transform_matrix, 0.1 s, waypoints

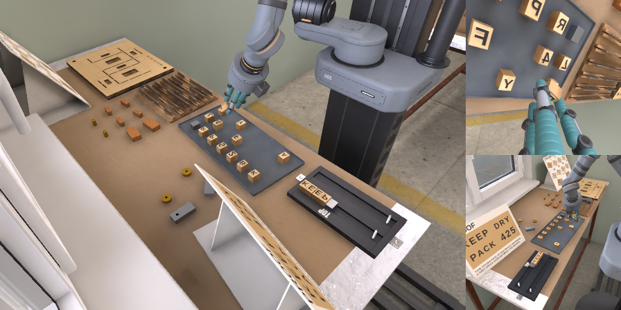R 376 -212 870, -4 -47 -88, 88 -43 19, 31. Base. Camera 948 442 1474, -48 -55 -69, -74 68 -3
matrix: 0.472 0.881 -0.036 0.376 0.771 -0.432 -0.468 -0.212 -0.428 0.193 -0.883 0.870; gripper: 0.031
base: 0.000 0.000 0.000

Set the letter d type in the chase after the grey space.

matrix: 0.599 0.800 -0.046 0.380 0.719 -0.562 -0.410 -0.182 -0.353 0.212 -0.911 0.878; gripper: 0.026
base: 0.000 0.001 0.000
